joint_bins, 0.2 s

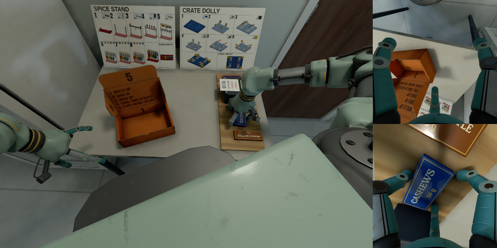R joints 65 69 -102 108 89 -71 5, 371 -400 26, 0 0 -100, 51 86 0, 91, tips 0 -53 147, 46 26 146, -48 27 146. L joints 63 62 -79 122 102 -79 1, 400 220 141, 6 -33 -94, -17 93 -34, 142, tips 0 82 147, 71 -41 147, -71 -41 147. Torso joints 496. Base. Head -23 60. Camera 86 -26 674, 45 -19 -87, -38 -92 0

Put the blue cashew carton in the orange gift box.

128 128 128 128 128 128 128 146 128 130 128 126 128 128 129 127 128 128 128 128 128 128 128 128 255 128 128 128 128 128 128 128 128 128 128 128 128 128 128 128
